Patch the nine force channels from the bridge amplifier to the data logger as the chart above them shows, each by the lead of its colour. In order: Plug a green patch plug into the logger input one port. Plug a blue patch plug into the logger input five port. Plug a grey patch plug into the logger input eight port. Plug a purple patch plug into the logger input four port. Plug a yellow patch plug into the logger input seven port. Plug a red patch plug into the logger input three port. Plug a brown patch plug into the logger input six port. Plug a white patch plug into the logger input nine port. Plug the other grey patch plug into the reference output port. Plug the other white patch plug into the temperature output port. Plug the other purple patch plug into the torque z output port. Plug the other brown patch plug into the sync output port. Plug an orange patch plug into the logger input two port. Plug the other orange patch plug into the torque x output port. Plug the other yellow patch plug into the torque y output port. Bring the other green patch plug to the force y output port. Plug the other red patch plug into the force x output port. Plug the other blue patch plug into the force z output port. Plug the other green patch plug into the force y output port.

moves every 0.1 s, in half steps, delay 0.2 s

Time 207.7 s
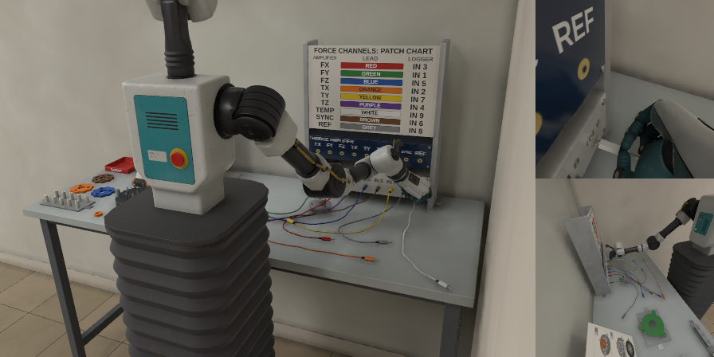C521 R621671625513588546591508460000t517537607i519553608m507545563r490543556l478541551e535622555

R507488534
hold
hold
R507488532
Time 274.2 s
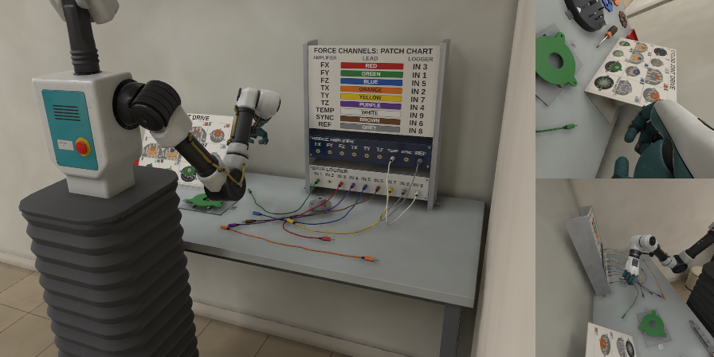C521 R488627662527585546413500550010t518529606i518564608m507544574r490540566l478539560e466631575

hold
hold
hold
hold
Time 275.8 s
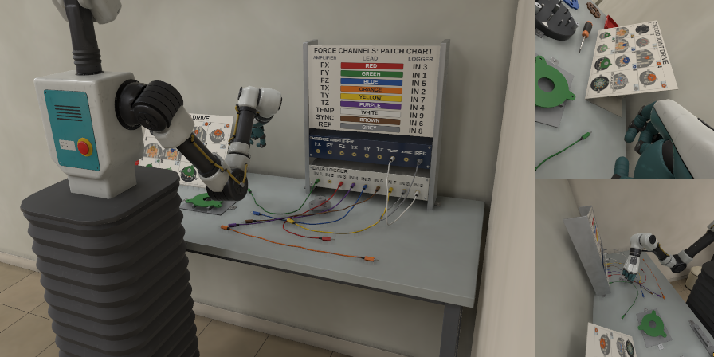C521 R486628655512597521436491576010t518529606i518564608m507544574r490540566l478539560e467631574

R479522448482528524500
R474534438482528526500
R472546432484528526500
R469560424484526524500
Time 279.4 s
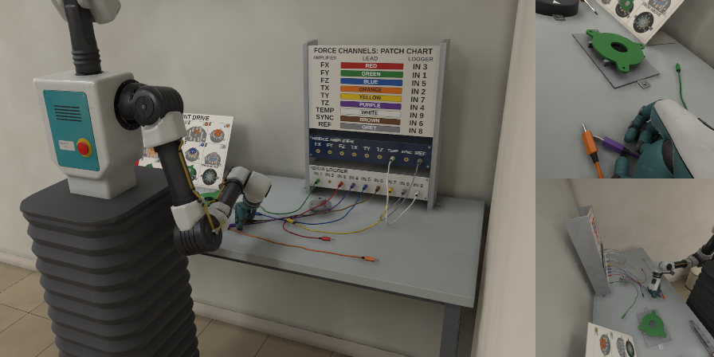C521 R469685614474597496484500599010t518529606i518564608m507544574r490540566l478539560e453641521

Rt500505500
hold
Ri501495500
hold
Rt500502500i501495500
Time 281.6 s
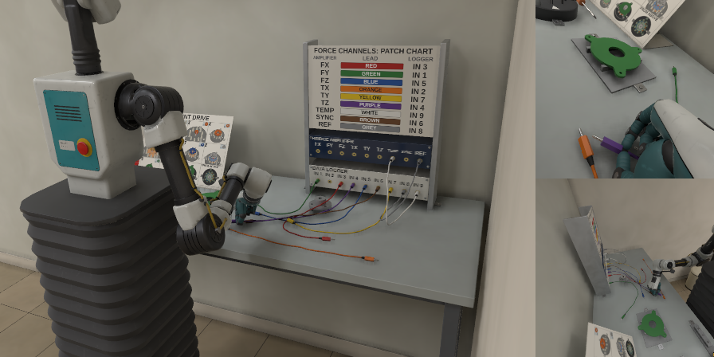C521 R470678614474597496484500599000t517536606i519553608m507544564r490541558l478541552e459639519

R567408506504530500500t501504498i501496498
R571420506504536500500t501505498
R573434507504540500500
R571446508504542500500
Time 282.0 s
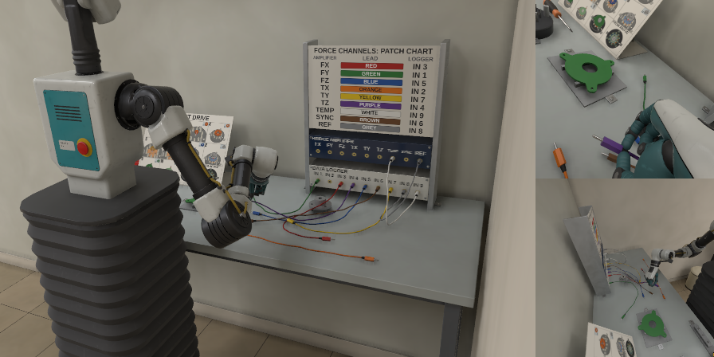C521 R480661615475597501497499600000t518536606i519553608m507544565r490543558l478541553e475630514

R569454508506542499500t500505497m500501499r500500499l500500499
R567460508506542499500t501506497i501495497m500501498
R567466508506542499500t500505497r499500498l500501499
R567470508506542499500i500496498
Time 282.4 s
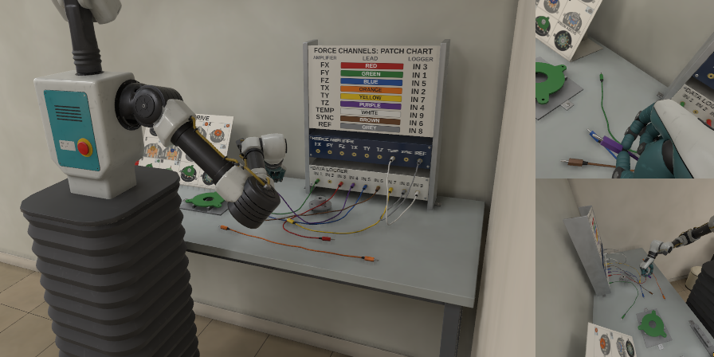C521 R494650616476597510524496597000t518536606i519553608m507544565r490543558l478541553e491612508

R567474508506542497500t500505498l501500500
R567474508506544497500t500504498i500497499m500500501r500500501
R565478508504542500500t500505498i501496498
R565480508504542500500t500504498
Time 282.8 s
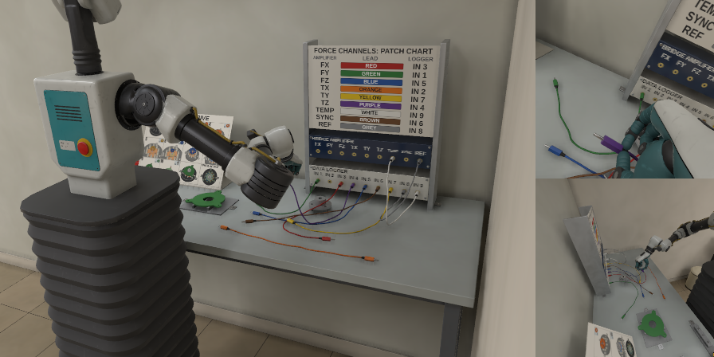C521 R508644617481596520550492586000t518536606i519553608m507545563r489543556l478542552e498600506

R565482508506542497500
R565484508506542497500t501505498
R565486508504542498500t501506497i501495497m500500499r500500499
R563486508504542500500i501494497l500500499
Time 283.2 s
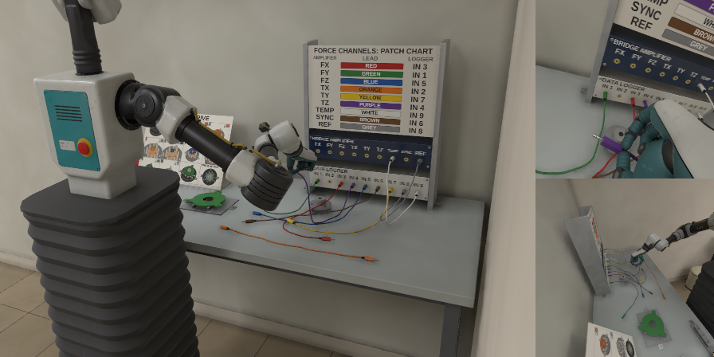C521 R521640619488595528572489568000t518536606i519553608m507545564r490542557l478541552e497604508

R563488508504542500500t501507496r500501499
R565490508504542498500t501508496i501493496r500501499
R567492510504542498500i501492495
R565492510506542497500m500500499
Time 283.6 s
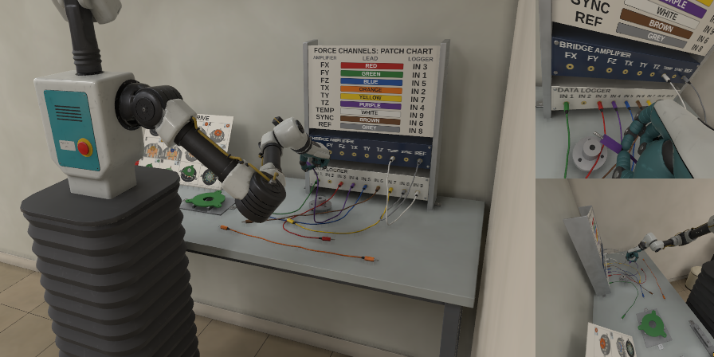C521 R537638620498594534590487542000t518537606i520553608m507545563r490543556l478541551e491618520

R567492510506542497500l500501500
R567494510504542498500
R567496512504542498500
R567498512504542498500
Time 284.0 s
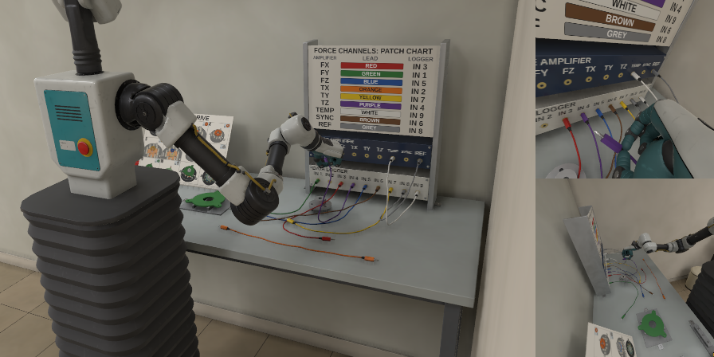C521 R551637622508593536598485514000t518537606i519552608m507545563r490543556l478542551e487625535

R570498514506542497500
R574496515506544497500
R576496517504542498500
R576496521504540498500
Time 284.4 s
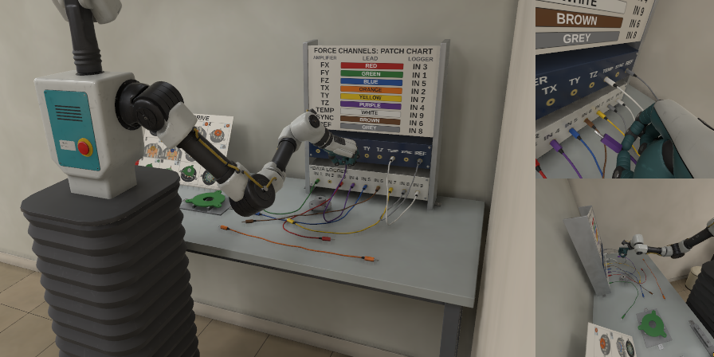C521 R563637624518592536598485490000t518537606i519552608m507545562r490543556l478542551e486626548

R574500523504536498500
R569504526504530498500
R556514525502520498500
R542526524
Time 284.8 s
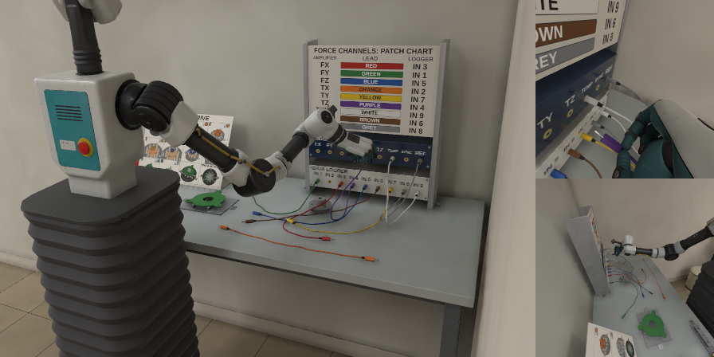C521 R579637628527591532592486463000t518537606i519552608m507545562r490543556l478542551e487620567

R526534520
R515532515
R505522508
R500510502t500507497i501493496
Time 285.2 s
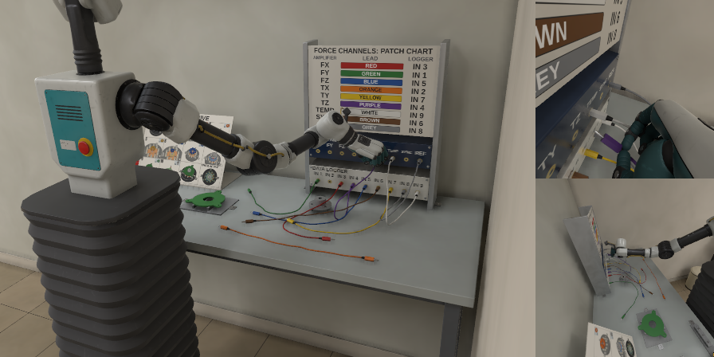C521 R588642633530591530588486455000t518537606i519553608m507545562r490543556l478542551e488611579

Rt500505498i501495497
R498496498t500504499i501496498m500500501l501499501
Rt500504498m500500502r500499501
R496494500
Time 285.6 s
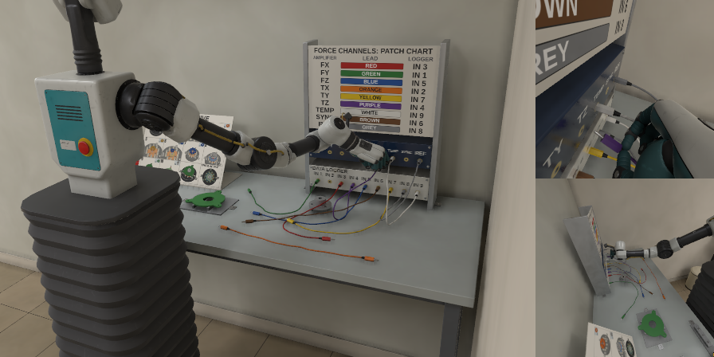C521 R589646635530590530588485456000t518537606i519553608m507545562r490543556l478542551e488609581

R499492506500490500500
R499492512498482500500
R501492512498484500500
R499494510
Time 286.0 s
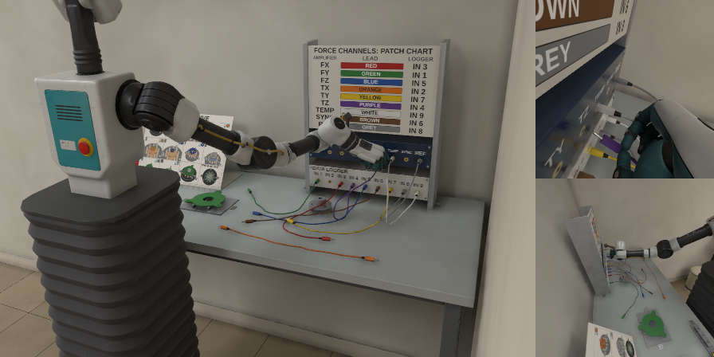C521 R589646635530590531589485457000t518537606i519553609m507545564r490542557l478541552e488609581

R499494508
R499494506
R496490502502500498500
R496486498504498498500
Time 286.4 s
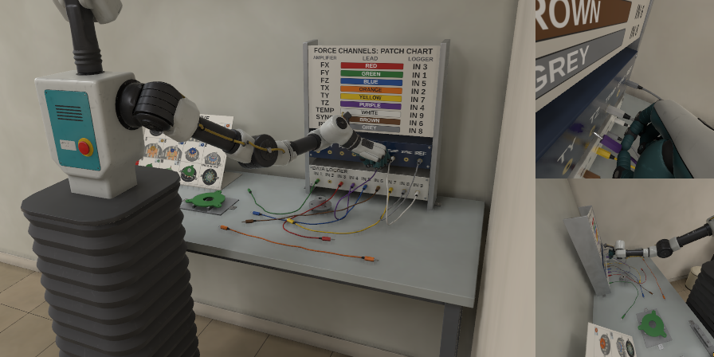C521 R590645638527591532592485464000t518537606i519553609m507545564r490542557l478541552e489608582

R494484497506498497500
R496482496508500497500
R494484499508500497500
R494484501506498497500
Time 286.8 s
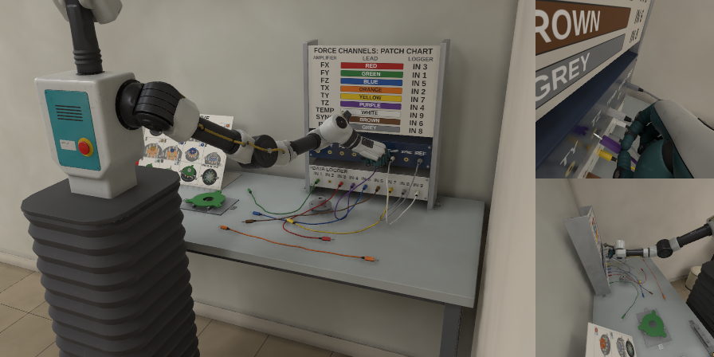C521 R590643638528589535592485464000t517537606i519553609m507545564r490542557l478541552e489609580

R494484503506498497500
R496486502506498497500t501505498i501494496
Rt501506497
R498494502i501493495m500500499r500501499
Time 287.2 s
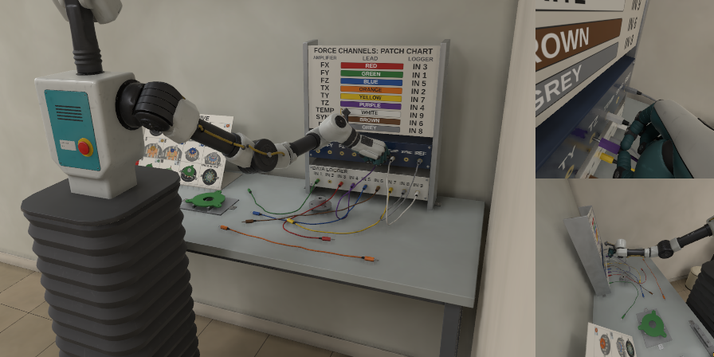C521 R590642638529588538592485464000t517537606i519553609m507545564r490542557l478541552e489611579

R498496504t502507497i502492495l500501499
R499496506t502508496i502491494
hold
Rm500500499
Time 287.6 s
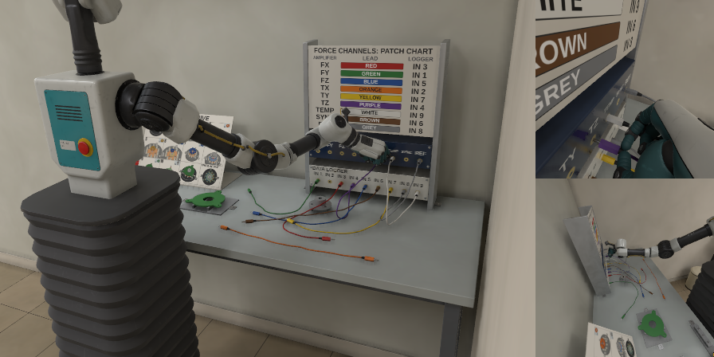C521 R590641638530587539592485464000t518537607i520553609m507545564r490543556l478542551e489611579

Rt501509495
hold
hold
R497496506
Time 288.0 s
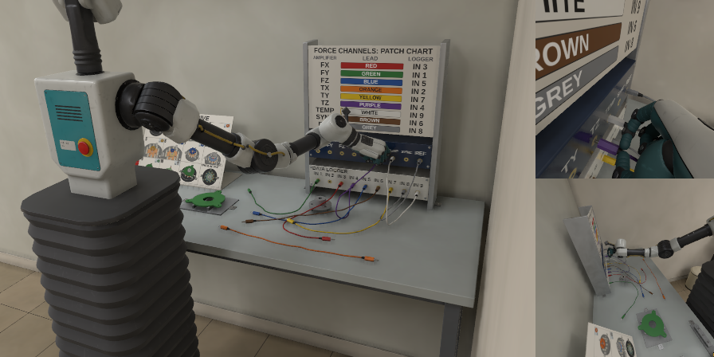C521 R590641639530587540592485464000t518536607i521553608m507545563r490543556l478542551e489611579

R497496512
R498496518
R498496522
R500496524
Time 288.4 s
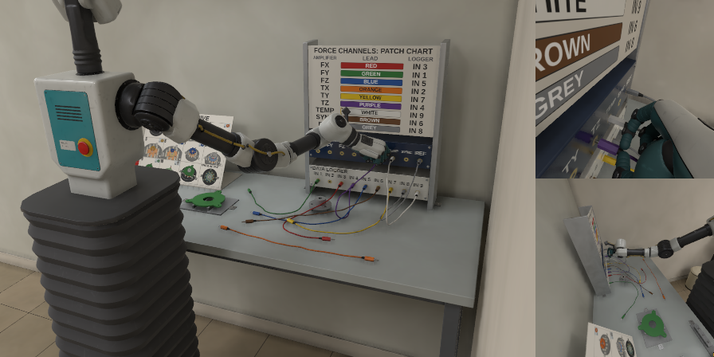C521 R590641639530587540592485464000t517536607i521552607m507545563r490543556l478542551e489609580

R502500518i499496499
R501502508t501508496
hold
Ri501495498
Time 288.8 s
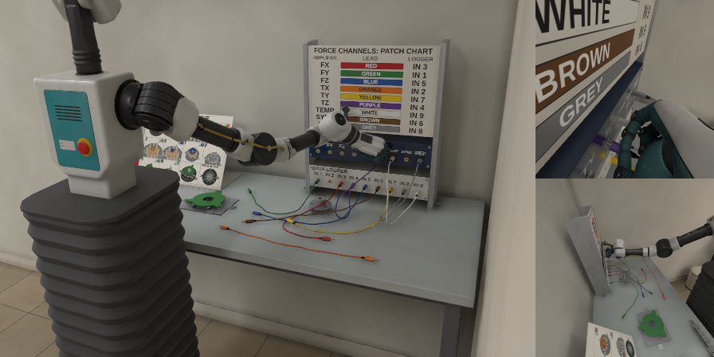C521 R591640643530587540592485464000t517538606i520549605m507545563r490543556l478542551e489606584

hold
Rt501508496
R498504498
hold
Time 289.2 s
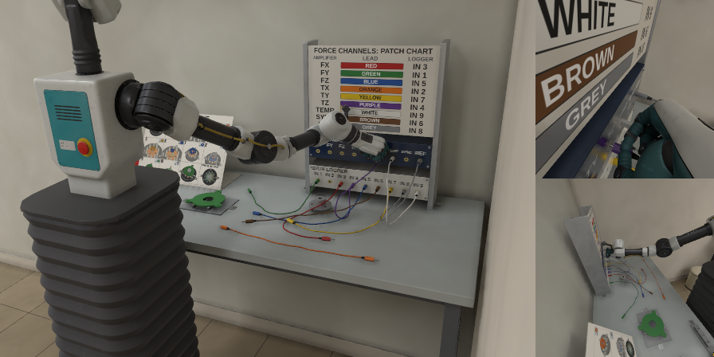C521 R591640644530587540592485464000t517538606i520549606m507545563r490543556l478542551e489606584

hold
hold
Rt501507497i500496498m500500501l500499501
Rt501501499i499504501m500499505r500498503l501498502
R498506496t500494501i498512502m499500507r500498507l500499504
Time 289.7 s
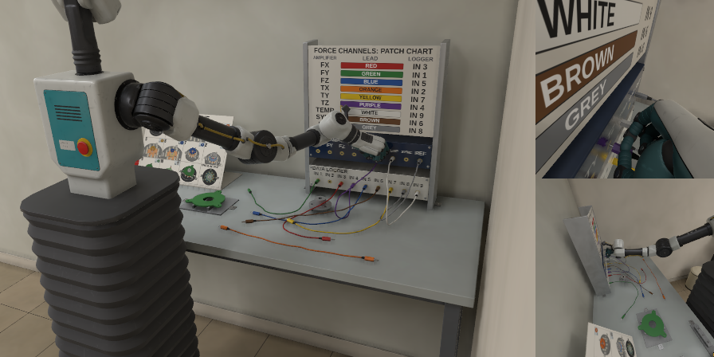C521 R591640644530587540592485464000t517538606i520549606m507545563r490543556l478542551e489605584

Rt501491502i498515502m499499507r500498508l501499505
Ri498515503
Rt500496500i498512503m500500502r500499503l500500502
Ri500503501m500500502l500500502
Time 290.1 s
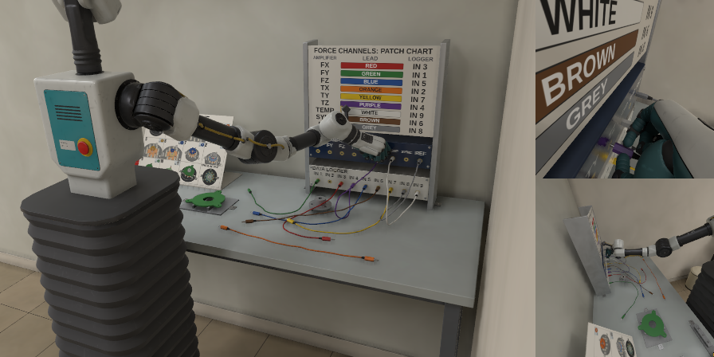C521 R591641644530587540592485464005t518532607i518561607m506544570r490541564l478540556e489605584

Ri500499500m500500503r500500501
Ri500497499
Rl500500501
Rm500500501
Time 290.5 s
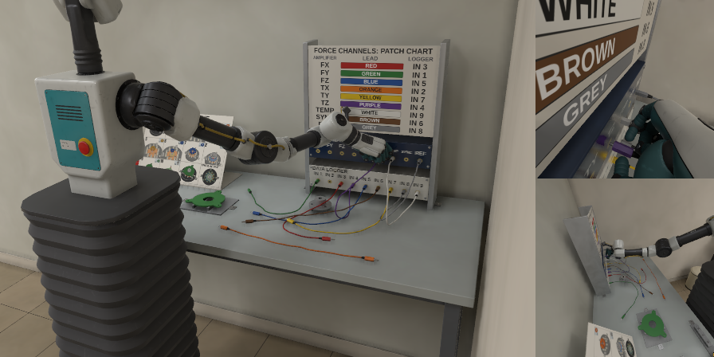C521 R591641644529587540592485464010t517530607i518566608m506544573r490540566l478540558e489606584

Ri500499500
Rl501499501
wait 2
R496494496
R493492495
hold
R496494496
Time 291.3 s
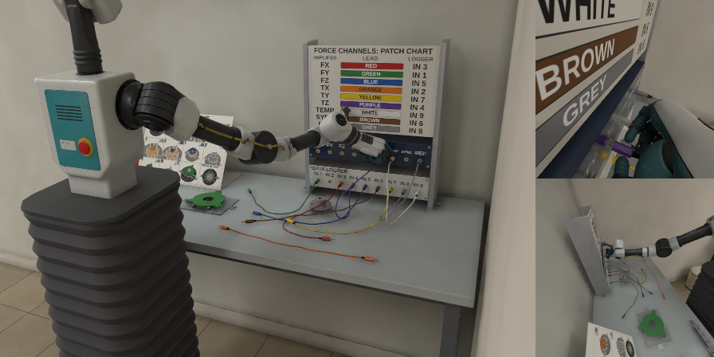C521 R591641643529587540592485464009t517530607i517565608m506543574r490540566l479539560e489606584

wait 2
R495496494500502500500
R495496488500504500500
R495498484
R495500484502504498500
